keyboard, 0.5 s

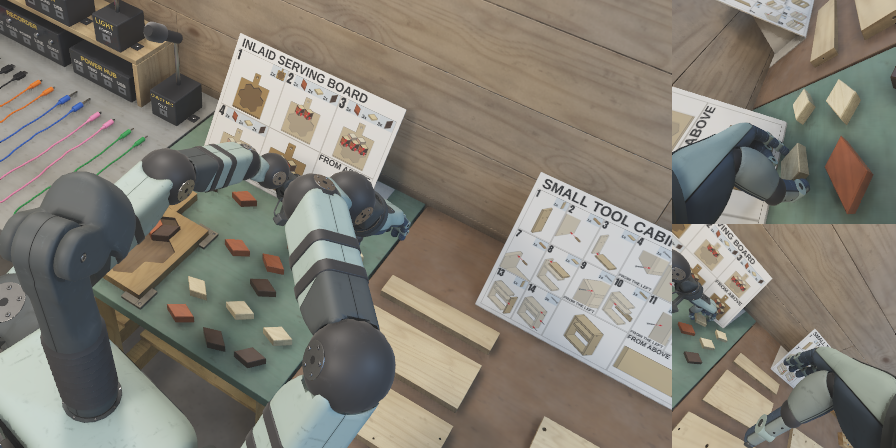R 138 811 711, 0 100 0, 67 0 74, 81, tips 13 -10 103, 18 89 104, 3 90 105, -11 90 102. L 72 1125 1018, 1 100 0, -97 1 -26, 24, tips 13 -14 104, 13 -65 105, 6 -36 62, -9 -34 55. Base. Camera 1145, 8 73 68, 99 -10 0

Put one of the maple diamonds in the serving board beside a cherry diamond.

L> s1 x10 thumb 0 -8 0 index 0 8 0
